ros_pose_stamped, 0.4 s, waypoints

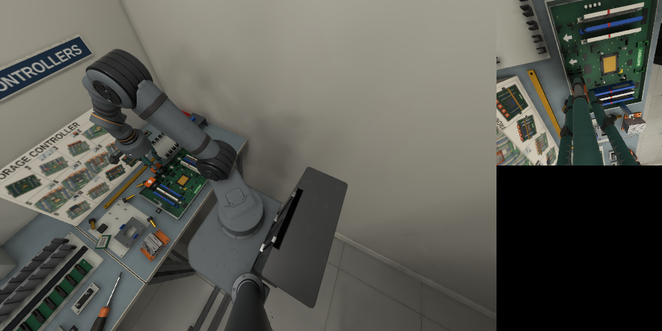R 533 -19 88, -2 -1 -100, -85 -52 2, 35. Base. Camera -27 112 751, 25 -44 -86, -87 -49 0
pose: {position: {x: 0.5331, y: -0.0187, z: 0.0883}, orientation: {x: 0.873, y: -0.488, z: -0.007, w: 0.008}}
gripper: {position: 0.0355}
base: {forward: 0.0000, left: 0.0000, turn_left: 0.000}

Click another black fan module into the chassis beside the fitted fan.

pose: {position: {x: 0.5348, y: -0.0161, z: 0.0655}, orientation: {x: 0.869, y: -0.494, z: -0.005, w: 0.004}}
gripper: {position: 0.0278}
base: {forward: 0.0000, left: -0.0001, turn_left: 0.000}
